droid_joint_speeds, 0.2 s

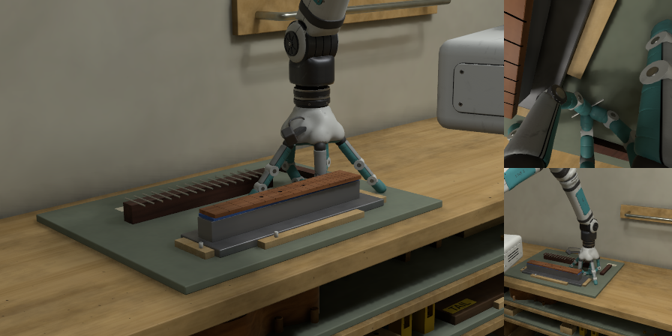R joints 27 59 89 -1 32 18, 571 -259 12, 0 0 -100, 72 -70 0, 0, tips 0 -6 132, 109 -35 133, 7 7 133, -7 6 133, -107 -35 135. Torso joints 870. Base. Camera -119 904 415, 55 -79 -26, -82 -57 -2

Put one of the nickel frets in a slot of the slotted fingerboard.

[0.00, -0.02, 0.00, 0.00, 0.01, 0.00, 1.00, 0.000, 0.000, 0.000, -0.009, 0.004, 0.008, 0.000, 0.000, 0.000, 0.000, 0.000, 0.000, 0.007, 0.002, 0.001, 0.000, 0.000, 0.000, 0.00]
